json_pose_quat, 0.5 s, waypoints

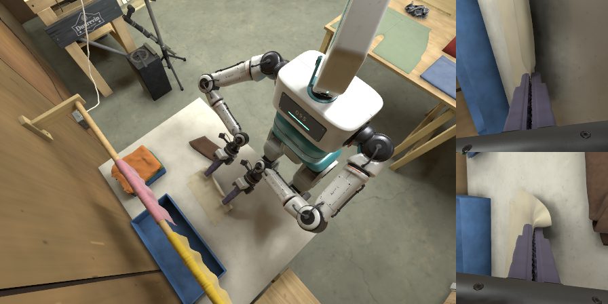R 474 -189 34, 78 -9 -62, -62 7 -78, 2. L 493 -20 33, 78 -8 -62, -61 7 -79, 2. Base. Camera 611 214 1152, -24 -35 -91, -78 62 -4
{"right": {"position": [0.474, -0.189, 0.034], "rotation": [0.289, -0.601, 0.670, -0.326], "gripper": 0.002}, "left": {"position": [0.493, -0.020, 0.033], "rotation": [0.294, -0.601, 0.669, -0.324], "gripper": 0.002}, "base": [0.000, 0.000, 0.000]}

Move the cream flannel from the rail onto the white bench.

{"right": {"position": [0.475, -0.189, 0.034], "gripper": 0.016}, "left": {"position": [0.493, -0.020, 0.034], "rotation": [0.296, -0.600, 0.668, -0.325], "gripper": 0.016}}
